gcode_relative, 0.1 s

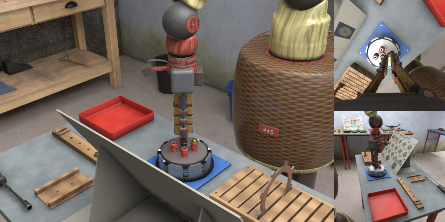R 453 -129 98, -1 0 -100, -83 -56 1, 6. Camera 1154 331 620, -71 -51 -49, -57 82 -3

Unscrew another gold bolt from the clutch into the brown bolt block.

G91 G1 X0.1 Y0.3 Z0.6 A0.0 B0.0 C0.0 S0.0
